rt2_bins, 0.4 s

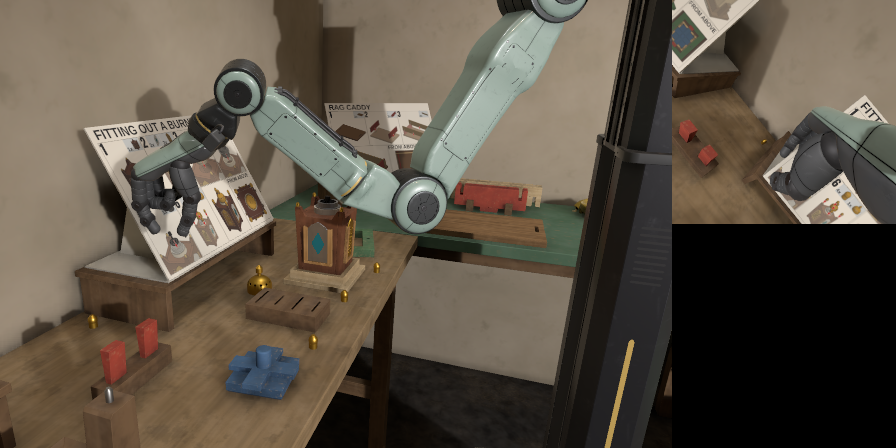R 625 292 208, 7 -11 -99, 97 22 4, 15, tips 19 32 148, 20 80 150, 8 52 89, -13 48 80. Base. Camera 126 938 455, 29 -91 -30, -95 -31 2

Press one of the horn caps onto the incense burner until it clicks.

0 185 159 96 96 118 148 221 128 128 128 128 128 128 128 128 128 128 128 128 128 128 128
